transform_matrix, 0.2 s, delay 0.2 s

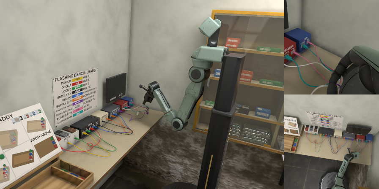R 554 -132 158, 35 9 -93, 24 -97 0, 0, tips 23 48 128, 25 65 130, 8 54 76, -14 52 68. Base. Camera -286 1391 817, 47 -83 -31, -85 -51 7
matrix: 0.907 0.237 0.348 0.554 0.220 -0.971 0.089 -0.132 0.359 -0.004 -0.933 0.158; gripper: 0.000; thumb: 0.023 0.048 0.128; index: 0.025 0.065 0.130; middle: 0.008 0.054 0.076; ring: -0.014 0.052 0.068
base: 0.000 0.000 0.000

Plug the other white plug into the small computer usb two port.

matrix: 0.907 0.237 0.347 0.555 0.220 -0.971 0.090 -0.131 0.359 -0.005 -0.933 0.158; thumb: 0.023 0.052 0.126; index: 0.026 0.061 0.128; middle: 0.008 0.053 0.076; ring: -0.014 0.051 0.067
